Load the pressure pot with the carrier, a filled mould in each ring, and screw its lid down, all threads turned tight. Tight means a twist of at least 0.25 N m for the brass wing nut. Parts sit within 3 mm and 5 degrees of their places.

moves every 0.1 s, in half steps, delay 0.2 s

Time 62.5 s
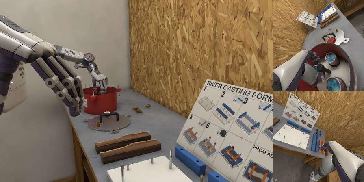C514 R460523333500600500599500512096t515488623i521606624m504606625r487607622l472604602e381531306 L439582590505600499426504567044t515483624i524424625m506424626r490460566l479461560e349509583

L500446500
L498460501
L500480500500500500500
hold
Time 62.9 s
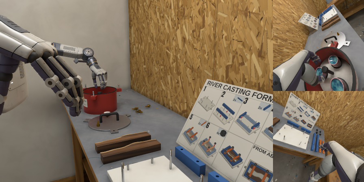C514 R460523333500600500599500512096t515488623i521606624m504606625r487607622l472604602e381531306 L439573590505600499426504567044t515483624i524424625m506424626r490460566l479461560e347508582

L500500500
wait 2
Li500499501m500499500
Lt500506501i500491501m500495500r500501505l500500501
Lt500517501i499484501m499485501r499499525l501503513
Lt500525499i498476499m498477500r496473550l499491538
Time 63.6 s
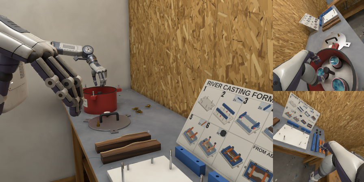C514 R460523333500600500599500512096t515488623i521606624m504606625r487607622l472604602e381531306 L439570591505600499426504567045t515483624i524423626m506424626r490460566l479461560e346508582

Lt500522498i497479498m498476500r497442549l495459546
Lt500514498m498484499r499442529l491438530
Li499496499r501465507l492446506
Lr501483498l498470493
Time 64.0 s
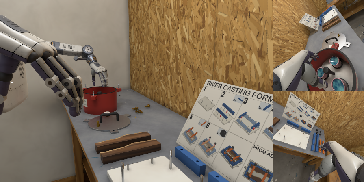C514 R460523333500600500599500512096t515488623i521606624m504606625r487607622l472604602e381531306 L439570591505600499426504567092t515507624i522398625m505401626r487436617l478452598e346508582

Lr500490498
L503500492500502500500t500484501i500512501m500512499r500507498l502510504
L509500479500506500500t500483501i500515501r500510499l501509504
L517500456501512502500t500485501i500513501m500511500r500511499l500510504
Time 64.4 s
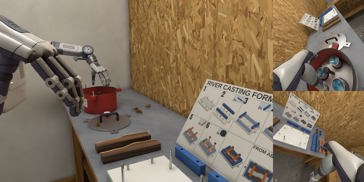C514 R460523333500600500599500512096t515488623i521606624m504606625r487607622l472604602e381531306 L439570591505600499426504567096t515512623i521394624m504394626r488396622l472397603e346508582

L525500431501518502500t500488500i500511500m500513500r500512500l500513501
L532500409501522502500t500487500i500511500m500512500r500513500l499511500
L536500398500526503500t500494500i500510500m500512500r500512500
L538498394500528503500t500496500i500504500m500505500r500505500
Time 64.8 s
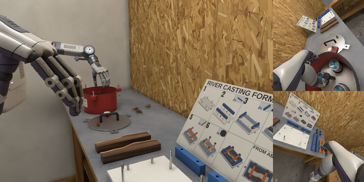C514 R460523333500600500599500512096t515488623i521606624m504606625r487607622l472604602e381531306 L442570583504600499431503572069t515494625i521411626m504409625r488409621l473413610e349508582

L536500395500528503500t500497500i500505500m500505500r500505500
L536504395501528502500m500504500
L535514399501526502500i500502500m500501500
L534530405501524502500t501486498i500508499m500504500
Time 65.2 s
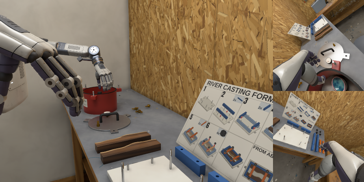C514 R460523333500600500599500512096t515488623i521606624m504606625r487607622l472604602e381531306 L449570563502600499445502583050t515485624i521421626m504420625r488421621l472421609e357510584

L532550414500522500500t500495499i500504499m500501500
L529566420500520500500t499502500i500499500
L525570428501518502500t499507501e568522497
L519562439501516502500
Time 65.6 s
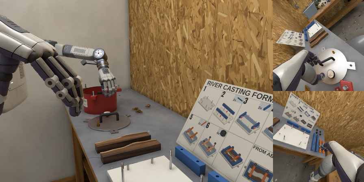C514 R460523333500600500599500512096t515488623i521606624m504606625r487607622l472604602e381531306 L455575544501600500460500591035t516476623i521428625m504424625r488423621l472421609e370514585

L516544457500512500500
L509528474
hold
L500504497500502500500
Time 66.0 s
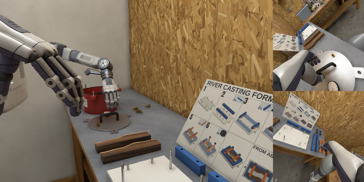C514 R460523333500600500599500512096t515488623i521606624m504606625r487607622l472604602e381530306 L459587532500600500470500595044t515482624i521424626m504423625r488423621l472421609e382518584

hold
hold
hold
hold
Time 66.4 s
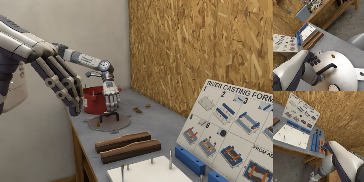C514 R460523333500600500599500512096t515488623i521606624m504606625r487607622l472604602e381531306 L460589531500600500471500596044t515482624i521424626m504423625r488423621l472421609e384519584

hold
L498506501
L498516501
L500530500500498500500
L500538500t500494500i500506500m500506500r500506500l500507500
L500536500t500488500i500512500m500512500r500512500l500512500
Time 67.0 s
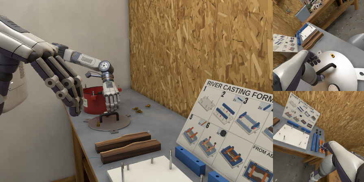C514 R460523333500600500599500512096t515488623i521606624m504606625r487607622l472604602e381531306 L460590531500600500471500596044t515482624i521424626m504423625r488423621l472421609e384519584

L500526500m500512500
Lt501493499i500503499m500501500r500505500l501505500
L498506501t500498500i500503500m500503500r500502500l501502500
Lt501494498i500505499m500502499l500501500
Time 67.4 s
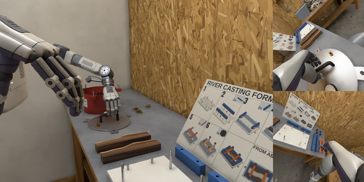C514 R460523333500600500599500512096t515488623i521606624m504606625r487607622l472604602e381531306 L460597531500600500471500596024t515473624i521434626m504434625r488433622l472431609e385521583

Lt500498500i500503500m500505500r500504500l500504500
Lt500497500i500505500m500505500r500505500l500504500
Ll500505500
Lt499498501i500504500m500505500r500505500l500504500
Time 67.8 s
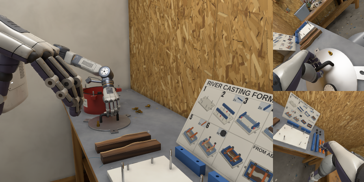C514 R460523333500600500599500512096t515488623i521606624m504606625r487607622l472604602e381531306 L460597531500600500471500596015t516468623i521438625m504436625r488436622l472434609e385521583

Lt500497501i501500500m500501500r499500500l500504500
L500500500t500496500i500499500l500505500
Lt500498499i500502499m500501499r500501500l500505500
Lt501490496i499507498m500505498r500502499
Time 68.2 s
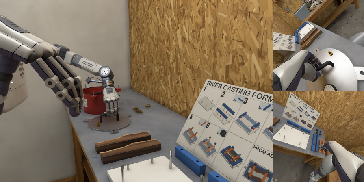C514 R460523333500600500599500512096t515488623i521606624m504606625r487607622l472604602e381531306 L460597531500600500471500596011t515467625i521440626m504440626r488440622l472440609e385521583

Lt502481492i499512496m501508497r501504499
Lt503476490i499514495m501509497r501504498
hold
Lt502477491
hold
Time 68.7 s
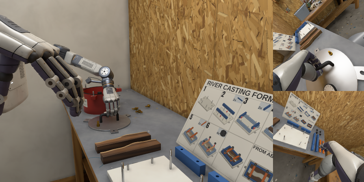C514 R460523333500600500599500512096t515488623i521606624m504606625r487607622l472604602e381531306 L460598531500600500471500596007t515464624i520442625m504441625r488440621l472445609e385522583

hold
Lr500503499
hold
hold
L500496500
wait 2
L500486500
L500474500
L500452500
L500428497
L500408497
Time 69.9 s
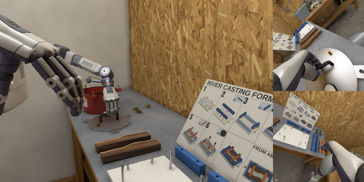C514 R460523334500600500599500512096t515488623i521606624m504606625r487607622l472604602e381531306 L460596531500600500471500596007t516464624i520441625m504441626r488441621l472445609e385521584

L499388498
L499380498
L499382498
L497390500500498500500e493476504
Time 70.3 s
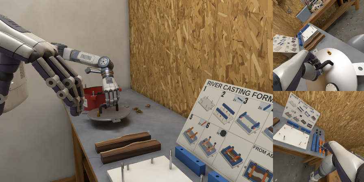C514 R460523334500600500599500512096t515488623i521606624m504606625r487607622l472604602e381531306 L460581531500600500471500596007t516464624i520441625m504442626r488442621l472445609e382518584

L498394504500496500500t500477490m500507496r500501500e491476502
L492414515500486500500
L488436529500476500500
L481466545500462500500
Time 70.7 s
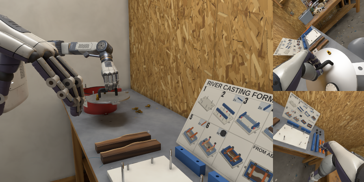C514 R460523334500600500599500512096t515488623i521606624m504606625r487607622l472604602e381530306 L459560531500600500470500595007t516464624i520441625m504442625r488442621l472445609e380513585

L480480557500454500500
L477492562500448500500
L477494562500446500500
L476494561500446500500
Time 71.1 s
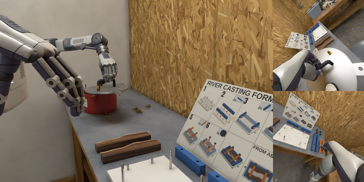C514 R460523334500600500599500512096t515488623i521606624m504606625r487607622l472604602e381530306 L457553539500600500449500586007t516464624i520441625m504441625r488441621l472445609e370511585

L477494562500448500500
L477494562500448500500e434500491
L477494562502448499500
L477492562502446499500
